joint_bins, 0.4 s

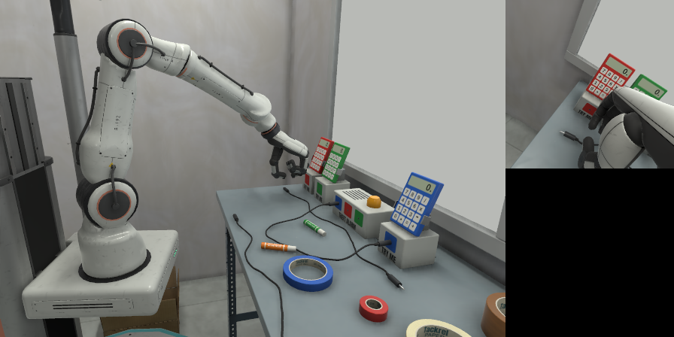R joints -36 7 112 -32 31 37, 554 344 59, -1 10 -99, 98 20 1, 6, tips 24 47 155, 25 87 156, 9 62 105, -14 57 94, -30 55 84. Torso joints 342. Base. Camera 381 -712 401, 4 96 -27, 100 -4 0

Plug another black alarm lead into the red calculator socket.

123 146 132 109 106 164 11 128 128 128 128 128 128 128 128 128 128 128 128 128 128 128 128 128 128 128
